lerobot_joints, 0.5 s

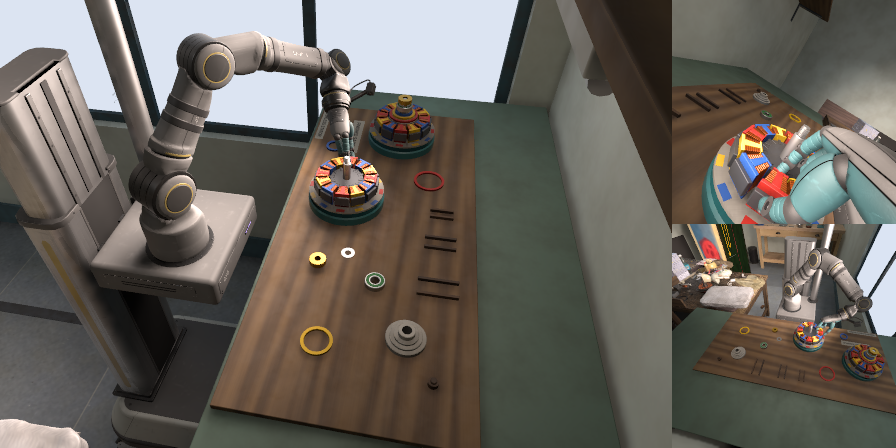R joints -60 28 -12 87 -38 97 149, 409 203 87, 30 -23 -93, -1 -97 24, 17, tips 13 19 104, 13 59 105, 6 38 53. Torso joints 446. Base. Camera 545 -699 765, -13 71 -69, 98 18 0
{"j1.pos": -60.2, "j2.pos": 28.2, "j3.pos": -12.3, "j4.pos": 87.2, "j5.pos": -37.9, "j6.pos": 96.5, "j7.pos": 148.9, "grip.pos": 21, "thumb_x.pos": 12.6, "thumb_y.pos": 18.9, "thumb_z.pos": 104.2, "index_x.pos": 13.2, "index_y.pos": 58.7, "index_z.pos": 105.2, "middle_x.pos": 5.6, "middle_y.pos": 38.1, "middle_z.pos": 52.5, "t1.pos": 446.1, "forward.pos": 0.0, "left.pos": 0.0, "turn_left.pos": 0.0}

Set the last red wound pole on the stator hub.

{"j1.pos": -60.2, "j2.pos": 28.2, "j3.pos": -12.3, "j4.pos": 87.2, "j5.pos": -37.8, "j6.pos": 96.5, "j7.pos": 149.0, "grip.pos": 24, "thumb_x.pos": 12.6, "thumb_y.pos": 16.8, "thumb_z.pos": 104.2, "index_x.pos": 13.3, "index_y.pos": 60.9, "index_z.pos": 105.2, "middle_x.pos": 5.6, "middle_y.pos": 37.3, "middle_z.pos": 53.1, "t1.pos": 446.1, "forward.pos": 0.0, "left.pos": -0.1, "turn_left.pos": 0.0}
